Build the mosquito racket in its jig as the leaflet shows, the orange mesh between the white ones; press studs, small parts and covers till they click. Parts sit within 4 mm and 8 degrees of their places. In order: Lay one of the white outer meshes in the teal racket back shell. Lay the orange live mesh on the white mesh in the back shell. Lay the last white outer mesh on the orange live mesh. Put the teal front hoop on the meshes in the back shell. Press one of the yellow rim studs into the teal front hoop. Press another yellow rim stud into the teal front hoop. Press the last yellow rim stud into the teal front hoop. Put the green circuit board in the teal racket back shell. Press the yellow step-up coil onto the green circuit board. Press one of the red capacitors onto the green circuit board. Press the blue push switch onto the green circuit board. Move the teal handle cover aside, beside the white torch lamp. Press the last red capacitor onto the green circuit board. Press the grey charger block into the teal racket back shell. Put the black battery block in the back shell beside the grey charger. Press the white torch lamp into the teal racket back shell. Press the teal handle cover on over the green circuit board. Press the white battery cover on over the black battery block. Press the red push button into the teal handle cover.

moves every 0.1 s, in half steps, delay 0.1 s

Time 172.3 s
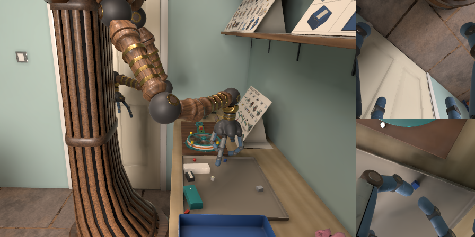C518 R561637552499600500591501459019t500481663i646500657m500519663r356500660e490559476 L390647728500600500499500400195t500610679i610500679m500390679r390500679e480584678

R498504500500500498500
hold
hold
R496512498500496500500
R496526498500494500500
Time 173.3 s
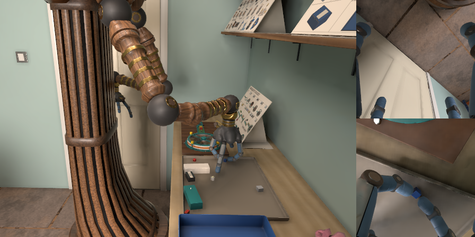C518 R560644551500600500592500461019t500481663i646500657m500519663r356500660e488561477 L390647728500600500499500400195t500610679i610500679m500390679r390500679e480584678

Rt500505500m500495500
Rt500505500
Rt500505500m500495500r497500497
Rt500505500m500495500
Rt500501499m500498499
Rt500502497i494500505m500496496r500500499
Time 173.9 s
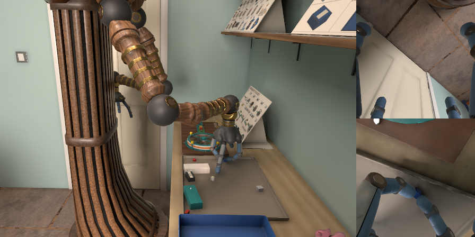C518 R560644551500600500592500461008t500487664i646500657m500515664r358500661e488561477 L390647728500600500499500400195t500610679i610500679m500390679r390500679e480584678

Ri493500506r502500502
Rt500504498i492500506m500495497r504500503
Ri492500506r502500502
R498498500i492500506r502500501
R498496500i493500505
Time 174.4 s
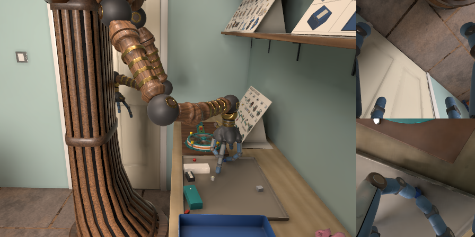C518 R560644551500600500592500461007t500487663i637500664m500514663r364500666e488561477 L390647728500600500499500400195t500610679i610500679m500390679r390500679e480584678

R498492500i492500505
R500486500i494500504m500495497r505500503
R500480500r507500504e509490493
R498474500
R498472500i499500501r505500503
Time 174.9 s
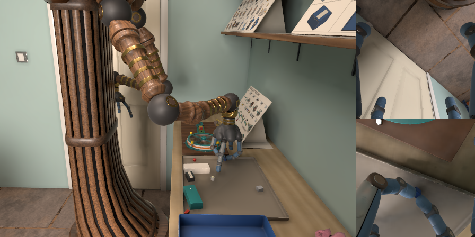C518 R560642551500600500592500461007t500487663i628500671m500514663r368500668e489560476 L390647728500600500499500400195t500610679i610500679m500390679r390500679e480584678

R498482500
R498492500
hold
hold
R498472500
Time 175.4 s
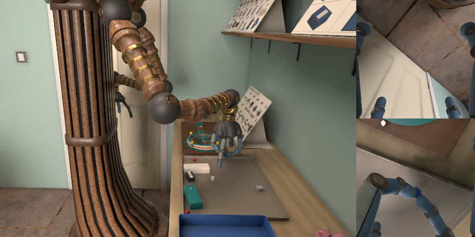C518 R560638551500600500592500461007t500487663i627500672m500514663r373500671e489559476 L390647728500600500499500400195t500610679i610500679m500390679r390500679e480584678

R495444506500498500500i501500499
R491436525500484500500t500502498r499500499e529476495
R486442549500466500500i502500498r498500499e546470503
R482462568500454500500m500496497e552474518
R479482580500448500500i502500499r498500499e555480530
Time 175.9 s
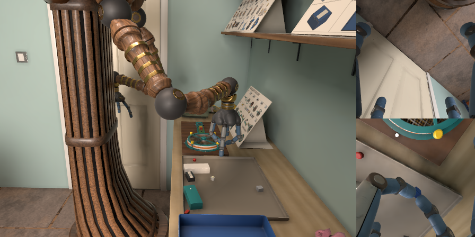C518 R559624559500600500598500478007t500487663i628500671m500514663r372500671e495555475 L390647728500600500499500400195t500610679i610500679m500390679r390500679e480584678

R476494584500446500500i502500499r498500499e556482539
R476498584500446500500e556482543
R476500584500446500500i501500499
R476498584502446500500
R476498584502446500500
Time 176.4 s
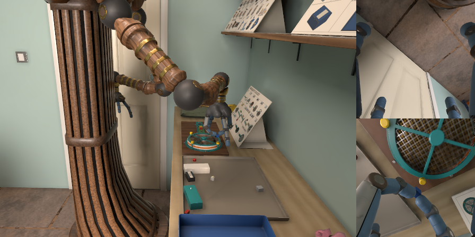C518 R553623582500600499596500529007t500487663i630500669m500514663r370500669e510549485 L390647728500600500499500400195t500610679i610500679m500390679r390500679e480584678

R477500582502446500500e552480558
R477500582500446500500e551476562
R479498582502446500500e547480568
R476498584502446500500e542482569
R477498582502446500500e540480573
